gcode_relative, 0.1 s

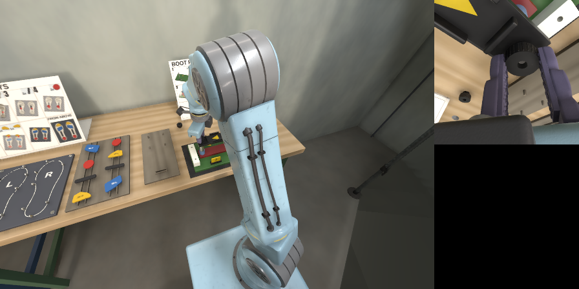R 500 51 982, 0 0 -100, -82 58 0, 26. Camera 15 158 1448, 65 -23 -73, -34 -94 0

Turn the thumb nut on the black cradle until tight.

G91 G1 X-2.1 Y-1.6 Z0.0 A0.0 B0.0 C-11.9 S0.0
